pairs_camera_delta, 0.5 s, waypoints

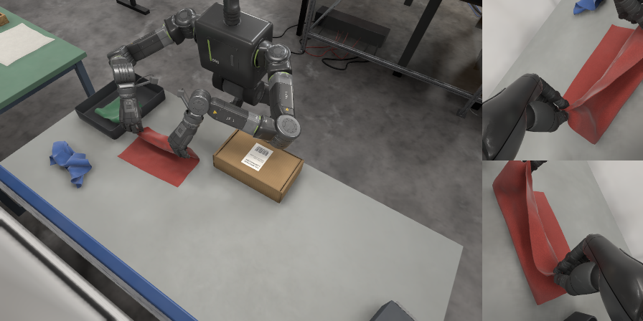R -397 -126 1265, -4 50 86, 14 86 -49, 0, tips 15 40 124, 21 51 126, 4 49 125, -13 47 122, -27 49 109. L -213 -38 1180, 6 54 84, 79 -54 29, 0, tips 14 -46 123, 23 -51 126, 3 -44 124, -13 -47 122, -28 -49 110. Base. Camera 1883, 3 -59 -80

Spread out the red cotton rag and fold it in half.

R: position x=-23 y=+46 z=+0 rotation rx=+5.8 ry=-0.7 rz=+0.6 thumb thumb_x=+4 thumb_y=+33 thumb_z=-17 index index_x=-2 index_y=-20 index_z=-10 middle middle_x=+1 middle_y=-10 middle_z=-5 ring ring_x=+0 ring_y=+0 ring_z=+0 little little_x=+0 little_y=+0 little_z=+0 | L: position x=-22 y=+49 z=+6 rotation rx=+3.8 ry=+2.4 rz=-4.3 thumb thumb_x=+5 thumb_y=-28 thumb_z=-15 index index_x=-4 index_y=+20 index_z=-9 middle middle_x=+2 middle_y=+7 middle_z=-4 ring ring_x=+0 ring_y=+0 ring_z=+0 little little_x=+0 little_y=+0 little_z=+0 | base forward=+0 left=-1 turn_left=+0.0
